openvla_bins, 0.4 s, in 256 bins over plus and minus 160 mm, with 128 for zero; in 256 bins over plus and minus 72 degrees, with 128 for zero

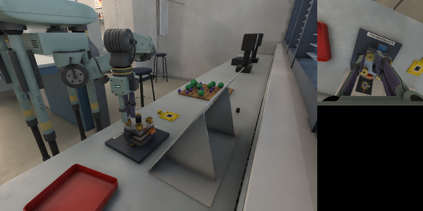R -113 35 560, 1 91 42, 27 -40 88, 29. Base. Camera 386, -1 -91 -42

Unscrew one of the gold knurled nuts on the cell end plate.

128 134 131 128 128 128 62 128 128 128
